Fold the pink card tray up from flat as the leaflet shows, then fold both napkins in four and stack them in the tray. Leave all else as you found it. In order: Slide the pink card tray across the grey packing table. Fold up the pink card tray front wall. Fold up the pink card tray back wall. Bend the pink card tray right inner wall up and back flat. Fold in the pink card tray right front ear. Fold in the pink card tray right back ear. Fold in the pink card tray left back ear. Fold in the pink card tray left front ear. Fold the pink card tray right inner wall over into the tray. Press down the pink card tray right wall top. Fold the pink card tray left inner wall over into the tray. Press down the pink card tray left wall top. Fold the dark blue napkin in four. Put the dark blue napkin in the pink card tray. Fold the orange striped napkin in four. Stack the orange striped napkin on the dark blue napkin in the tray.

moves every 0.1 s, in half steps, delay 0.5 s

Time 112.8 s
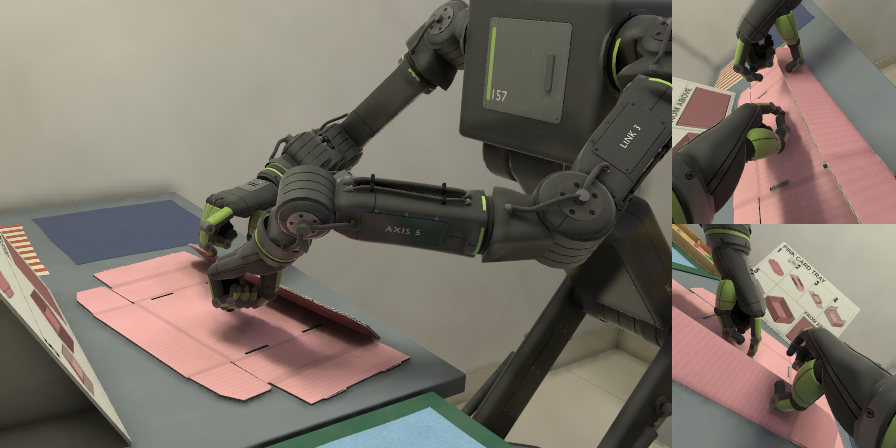C517 R465597503469588465441453434027t516518607i516576608m506544574r490540566l479539560e504579611 L477607475498600502572502431000t533422594i529390621m505460564r490463558l478462555e568563456

hold
hold
Li501509503
Li501508502
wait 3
Rt499500500
Li500508502
hold
hold
Rt500501500
hold
hold
Li501508503
hold
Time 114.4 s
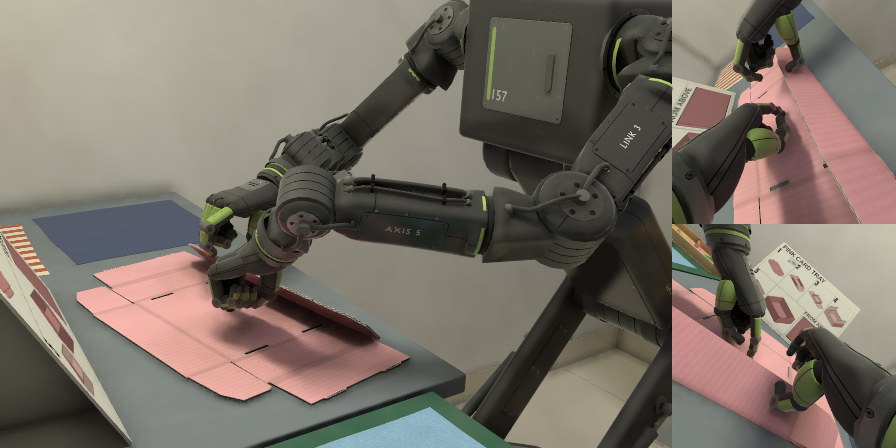C517 R465597503469588465441453434027t516518606i516576608m506544574r490540566l479539560e504579611 L477607475498600502572502431000t533422594i529390621m505460564r490463558l478462555e568563456

hold
Rt500499500
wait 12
Rt500500501
hold
hold
hold
hold
hold
hold
hold
hold
Rt500501500 Li500508502
hold
hold
Rt501500500
Rt500499500
hold
hold
hold
Li501508503
hold
hold
hold
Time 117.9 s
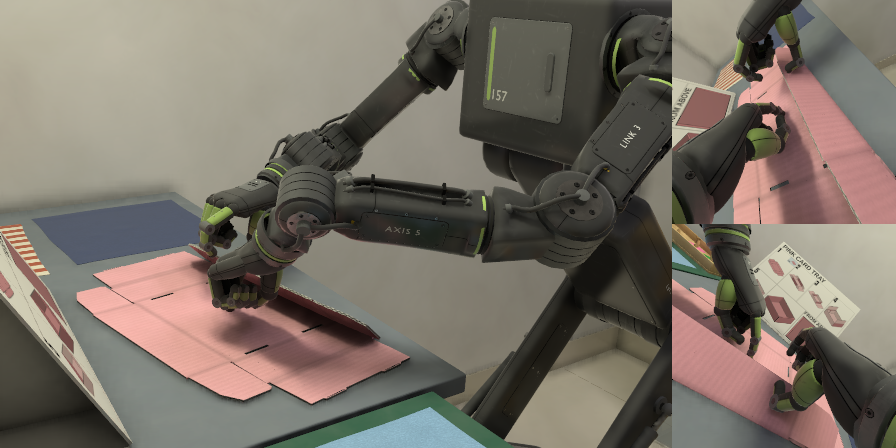C517 R465597503468588465441453434028t516517606i516576608m506544574r490540566l479539560e504579611 L477607475498600502572502431000t533422594i529390621m505460564r490463558l478462555e568563456

Rt500501500
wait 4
Rt500499500
hold
hold
R504500504
R510496508500498500500
R514492514
R519488517500496500500 Li500507502
R521490519
R523494519
R523496519
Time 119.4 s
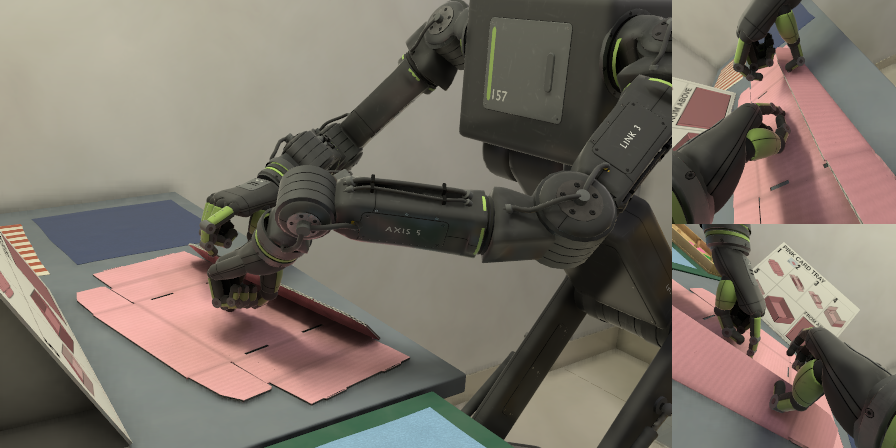C517 R465596504469588465441453434028t516517606i516576608m506544574r490540566l479539560e504579611 L477607475498600502572503431000t533422594i529390621m505460564r490463558l478462555e568563456

R523498519
R523502519t499500500
R523506519
R521510517
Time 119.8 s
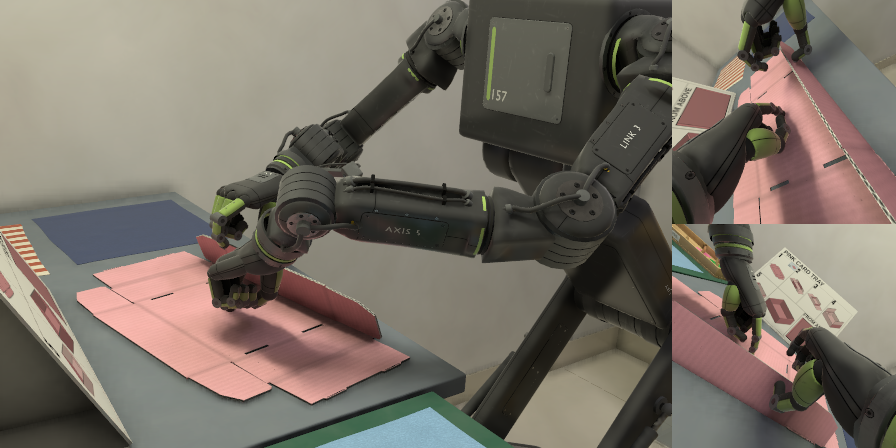C517 R469595507469588464442453433028t516517606i516576608m506544574r490540566l479539560e504578615 L477607475498600502572502431000t533422594i529390621m505460564r490463558l478462555e568563456

R518512515t501500500
R516510514
R512508510
R506502504
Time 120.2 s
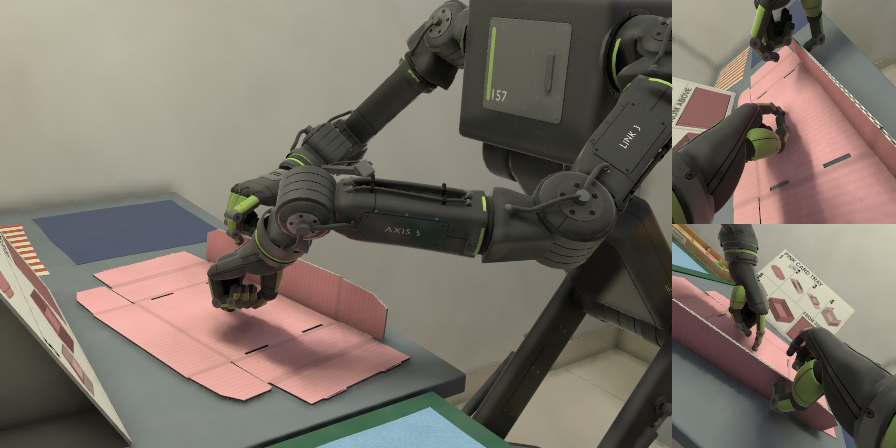C517 R473595512469588464442453433028t516517607i516576608m506544574r490540566l479539560e506579620 L477607475498600502572502431000t533422594i529390621m505460564r490463558l478462555e568563456

R504500502
hold
hold
R504492500
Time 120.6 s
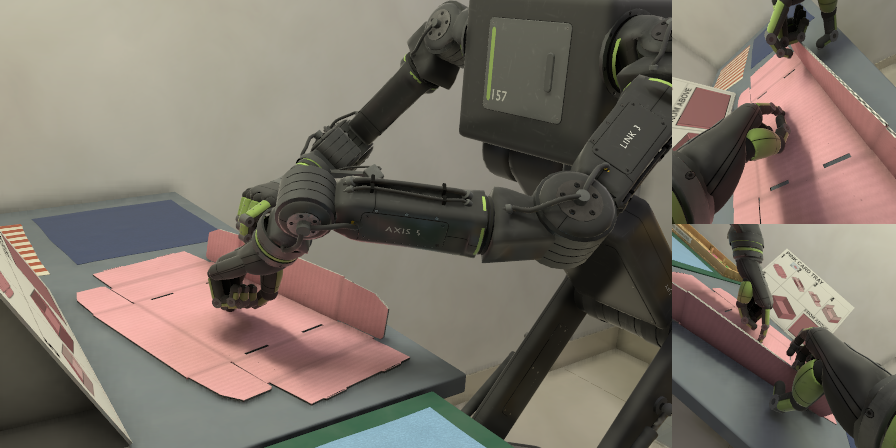C517 R477598515470588464442453433028t516517607i516576608m506544574r490540566l479539560e509580624 L477607475498600502572502431000t533422594i529390621m505460564r490463558l478462555e568563456

R506484502 Li501507503
R506480504
R506482506
hold
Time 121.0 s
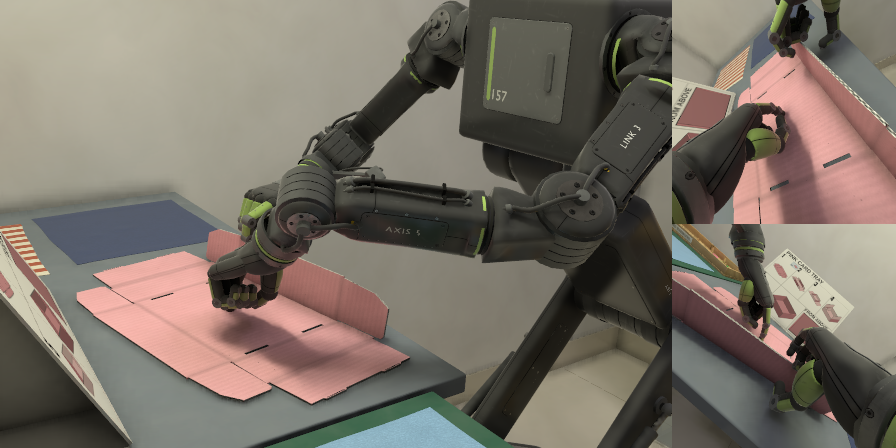C517 R477598516469588464442453433028t517517607i516576608m506544574r490540566l479539560e510580625 L477607475498600502572502431000t533422594i529390621m505460564r490463558l478462555e568563456

Li500506502
Li500507502
hold
Li501506502
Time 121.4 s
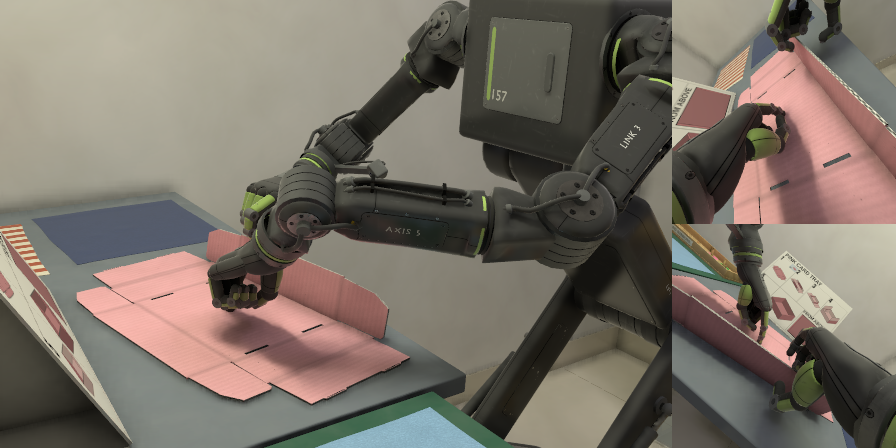C517 R478595516470588464442453433028t517517607i516576608m506544574r490540566l479539560e510579625 L477607474498600502572503431000t533422594i529390622m505460564r490463558l478462555e568563456

R500496502504500498500 L506504498i500507502
R498494504508500494500e480484495 L506496498
R494494506512500490500 L506490498
R492494508516502486500 L506486498i500504501
R492492510516502486500 L504482500
R494492510516500486500 L502480502i500496499
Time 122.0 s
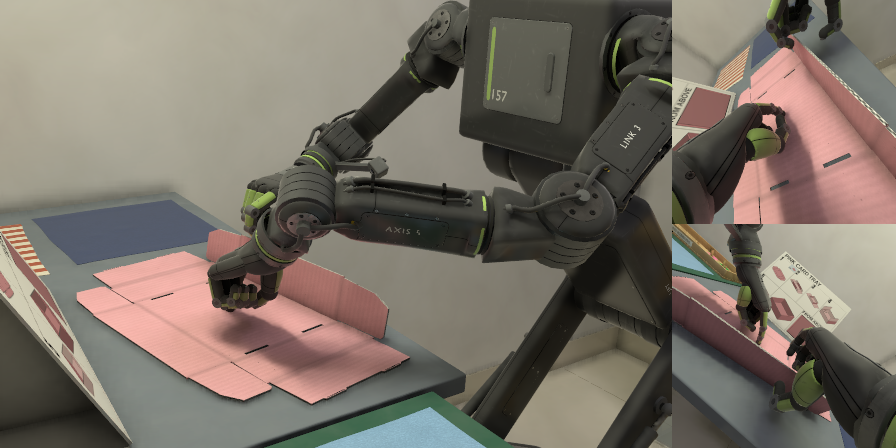C517 R478595517470589465442453433028t517517607i516576608m506544574r490540566l479539560e509579625 L477607475498600502572502431000t533422594i529390622m505460564r490463558l478462555e568563456

R492492510518500485500 L502486500i500494498
R490492510518500485500
R492494508518502485500
R494496508516502486500 Li500499500
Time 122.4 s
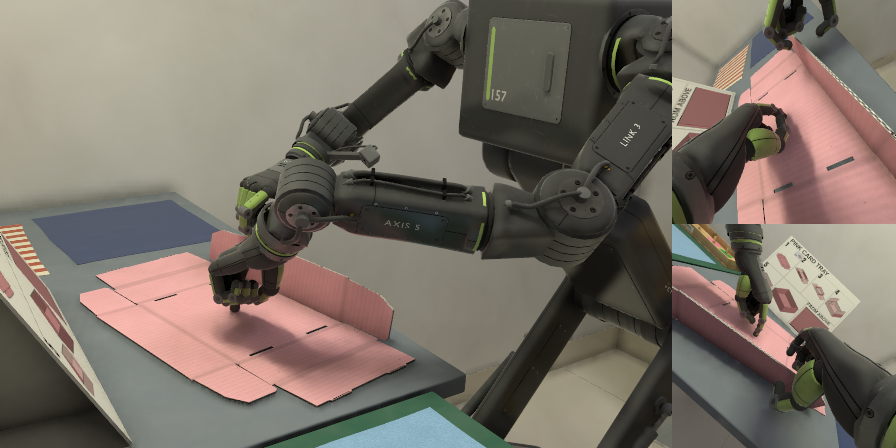C517 R477594518477594474438465429028t517517607i516576608m506544574r490540566l479539560e504575624 L478605474500600500572500431000t533422594i529397623m505460564r490463558l478462555e568562456

R498506508510500492500
R504518506
R506520506
R506514504
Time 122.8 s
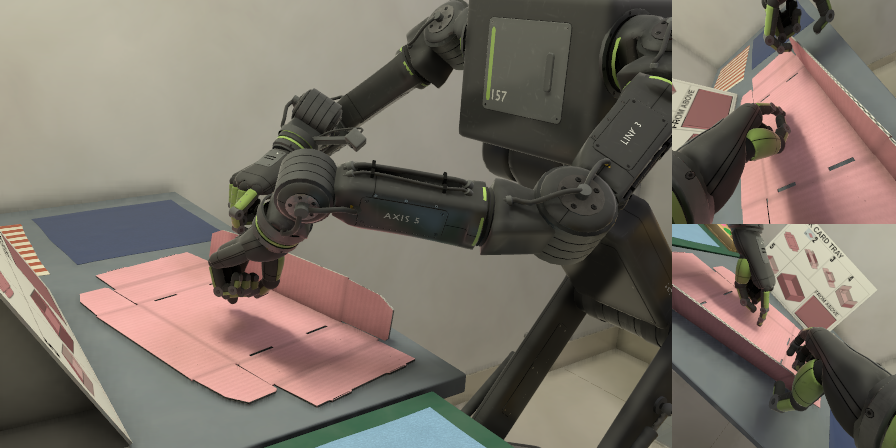C517 R475593521488598486435481426028t517517607i516576608m506544574r490540566l479539560e499571621 L478603474500600500572500431000t533422594i529391621m505460564r490463558l478462555e568561455

R508506502500502500500 L506498502500502500500
R512502502500504500500 L510498504500504500500
R520498503500506500500 L514498508500504500500
R526498505500506500500 L518498509500506500500e512502492
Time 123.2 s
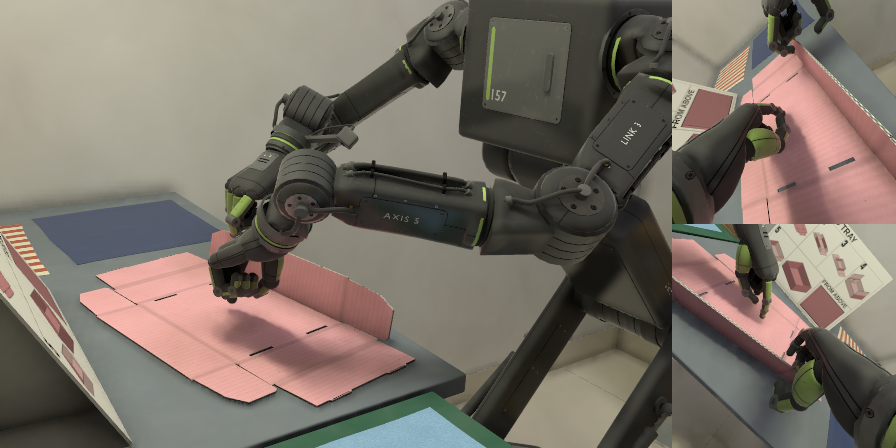C517 R475596523493599492434489426028t517517607i516576608m506544574r490540566l479539560e497570619 L478603474500600500572500431000t533422594i529390622m505460564r490463558l478462555e568561455

R526496507500506500500 L520498509500506500500e512502490
R526498507500506500500 L520498507500506500500e512502492
R526498505500506500500 L520498509500506500500
R526498505500508500500 L520498509500506500500
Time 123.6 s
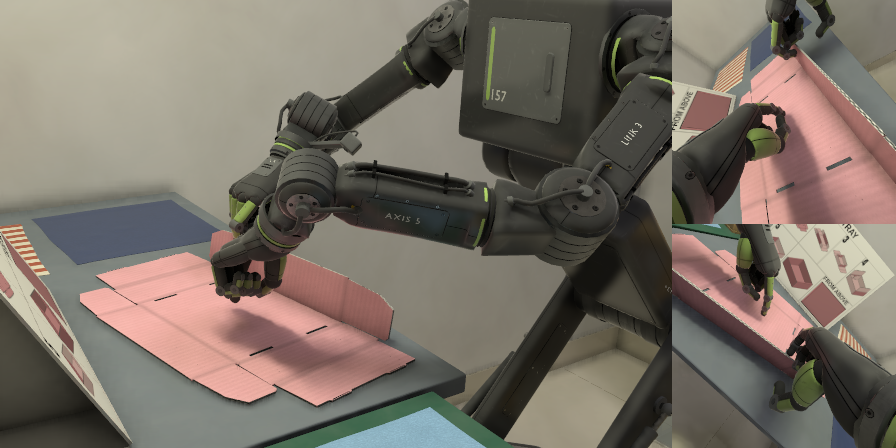C517 R476598524493599492432489427028t517517607i516576608m506544574r490540566l479539560e499571620 L479603475500600500571500429000t533422594i529390622m505460564r490463558l478462555e568561455

R526498507502508500500 L520498509500506500500
R526498507502506500500 L520498509500506500500
R526500505500506500500 L518498509500506500500
R526500505500506500500 L518498509500506500500
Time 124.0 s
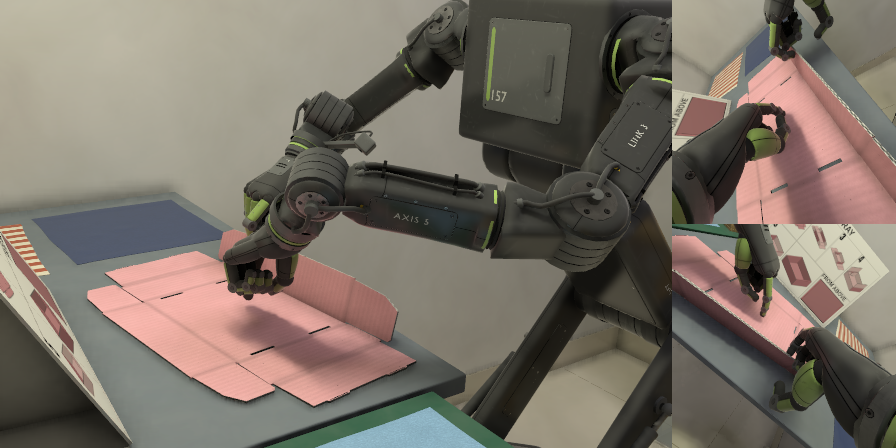C517 R482597525493599492429489430028t517517607i516576608m506544574r490540566l479539560e500573620 L483603477500600500568500426000t533422594i529390622m505460564r490463558l478462555e571562453

R526498507500506500500 L520498509500506500500
R524498507500506500500 L520498509502506500500
R520498505502506500500 L516498508502506500500
R516498504502504500500 L510496504
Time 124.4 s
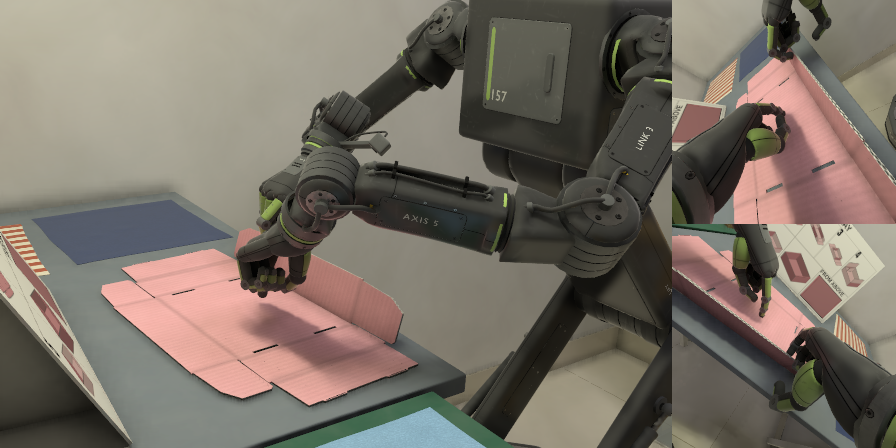C517 R487597527492599493425489434028t517517607i516576608m506544574r490540566l479539560e502575619 L487603479500600500564500423000t533422594i529390622m505460564r490463558l478462555e573563452

L506496502
hold
R502498500
hold
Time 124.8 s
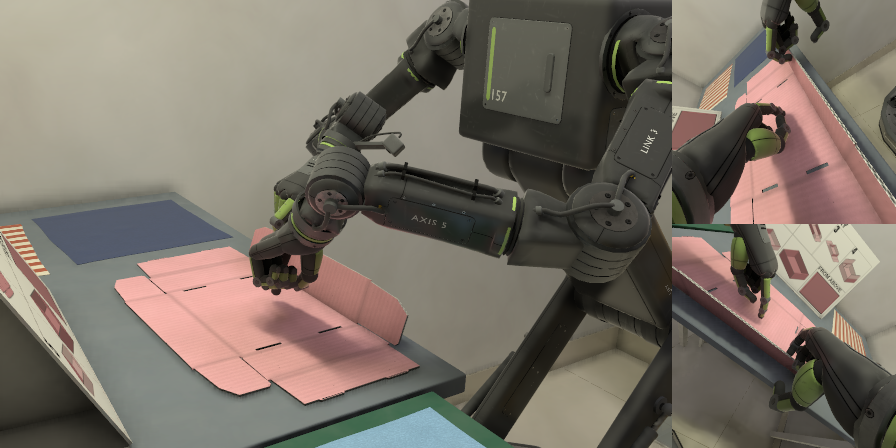C517 R492597528492599493422489438028t517517607i516576608m506544574r490540566l479539560e504577619 L491603481500600500561500420000t533422594i529390622m505460564r490463558l478462555e576565451

R502496500 L502500500
R500490498e492494496 L502506500500488500500
R496482494e488490490 L502510498500478500500
R490470492e484490484 L502512498500482500500
R486464488 L502510500
R469468475502504498500 L502510500500498500500
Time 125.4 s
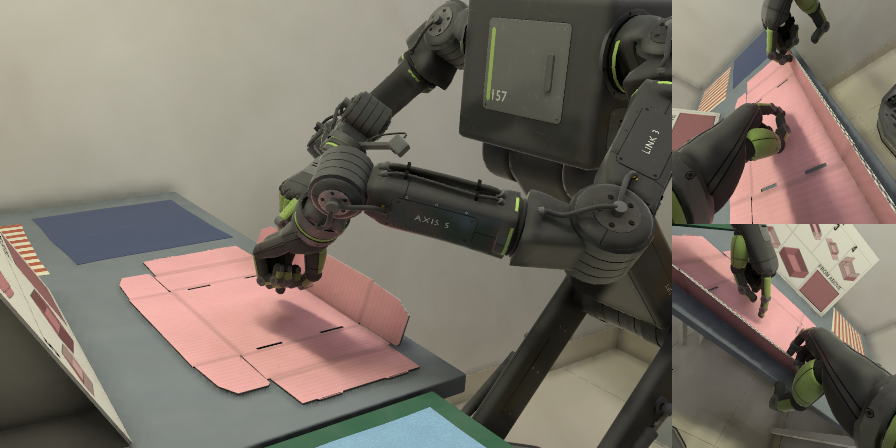C517 R493597528492599494421490439028t517517607i516576608m506544574r490540566l479539560e505578618 L491603481500600500560500420000t533422594i529390622m505460564r490463558l478462555e576565451

R453476459504506494500 L500510500
R443480450504506492500 L500510500
R438482448504508494500 L502510500
R436482448506508494500 L504510500498500500500i499500500
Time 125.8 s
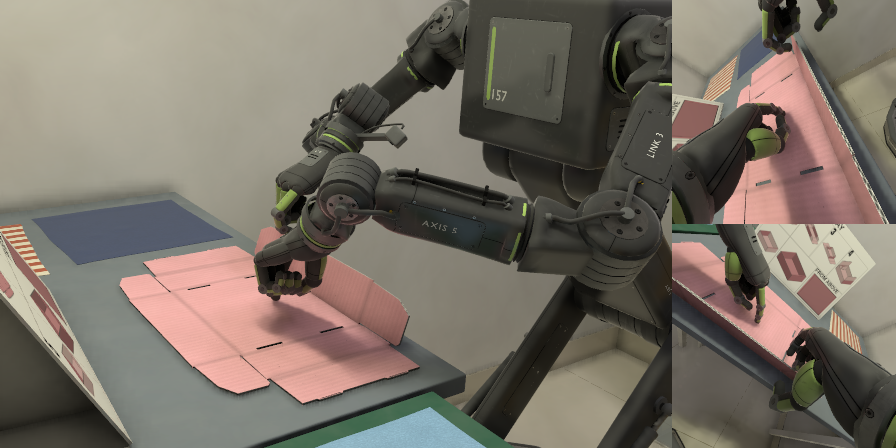C517 R492593527492599494421490439028t517517607i516576608m506544574r490540566l479539560e502576616 L491606481500600500569500427000t533422594i529390622m505460564r490463558l478462555e579566450

R434486448506508492500
R436502448504504492500 L502508502
R439518450504502494500 Li498502500
R439526450504500494500
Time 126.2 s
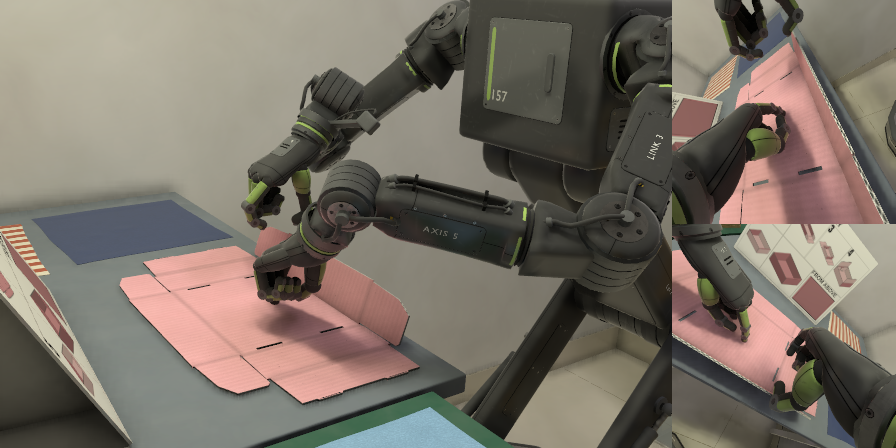C517 R481588518496600497419495442028t517517607i516576608m506544574r490540566l479539560e497574605 L491607481499600501569501428000t533422594i530390621m505460564r490463558l478462555e579567451

R439528450504500494500e492476448 Li498502501
R441528450502500496500e494472446
R441528450502500496500 Li498503501
R445530454502500496500 Li498502501
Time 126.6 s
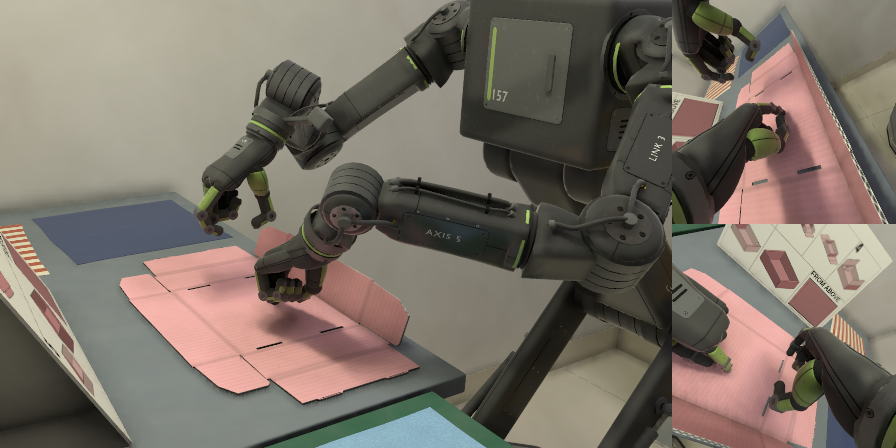C517 R467588506502600501416503446028t517517607i516576608m506544574r490540566l479539560e494569591 L491607481498600502569502428000t533422594i530389621m505460564r490463558l478462555e580568451

R453532461502500496500
R467534475 Li498503502
R480536487
R488532496
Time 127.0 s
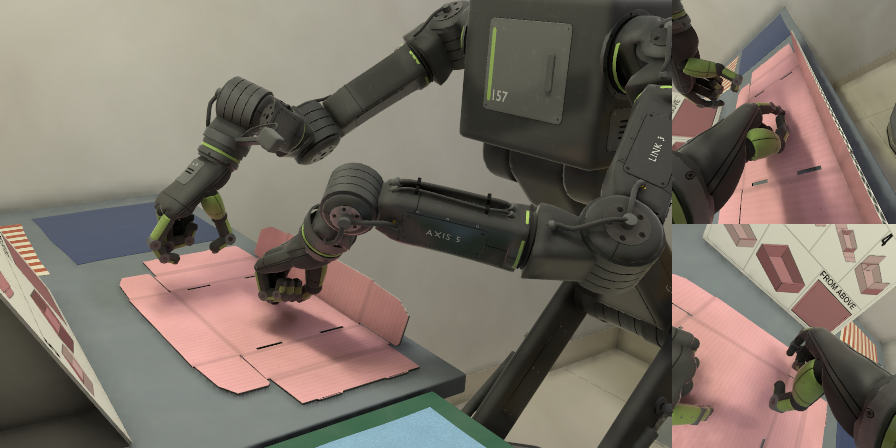C517 R454594495508600505416509446028t517517607i516576608m506544574r490540566l479539560e492564579 L491607481498600502569502427000t533422594i529389621m505460564r490463558l478462555e580568451

R492524498
R498516500
R502512500
R500510502
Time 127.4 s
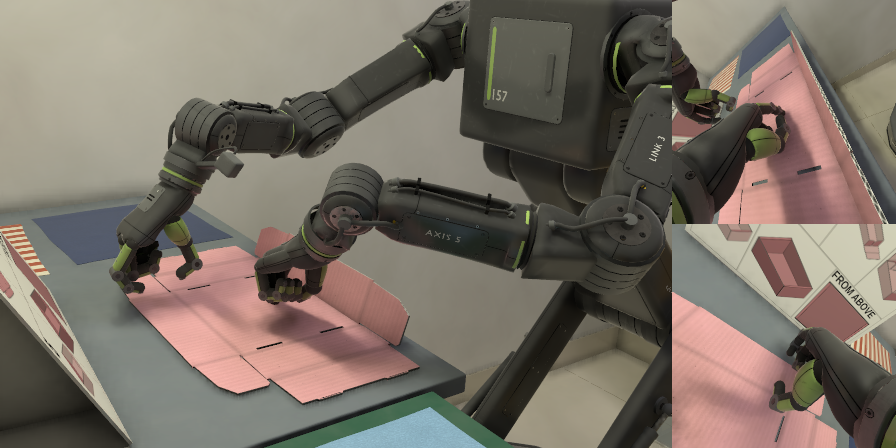C517 R445601487511599507417513446028t517517607i516576608m506544574r490540566l479539560e493558567 L491607481498600502569503427000t533422594i529389621m505460564r490463558l478462555e580568451

R500508502
R500506502 Li498502500
R500504502
hold
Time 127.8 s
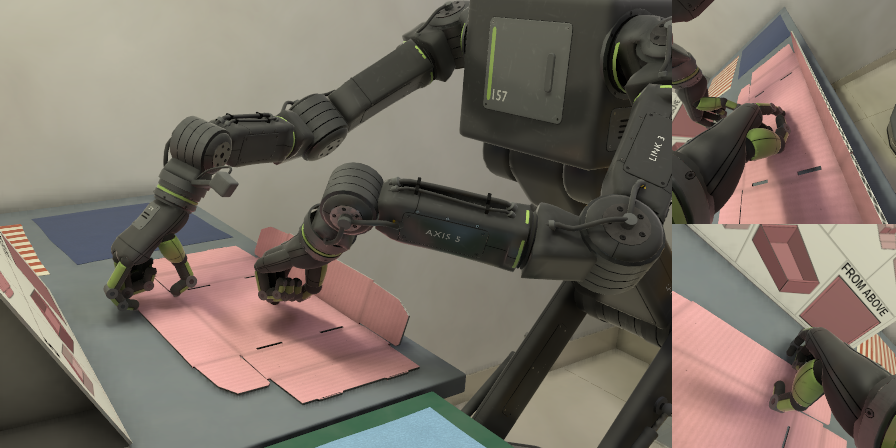C517 R443606487510599506417512446028t517517607i516576608m506544574r490540566l479539560e495559565 L491607481498600502569503427000t533422594i529390622m505460564r490463558l478462555e580568451

Li498503501
R502498502 Li498504502
hold
hold
